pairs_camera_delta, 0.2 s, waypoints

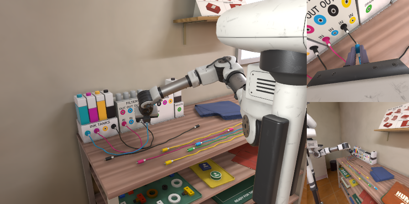R -36 99 1145, -1 50 87, 99 -9 6, 13. Base. Camera 532, -6 -95 -31

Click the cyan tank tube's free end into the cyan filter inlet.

position x=-25 y=+1 z=+11 rotation rx=-0.6 ry=-9.5 rz=-3.1 grip=-13 | base forward=+0 left=+0 turn_left=+0.0
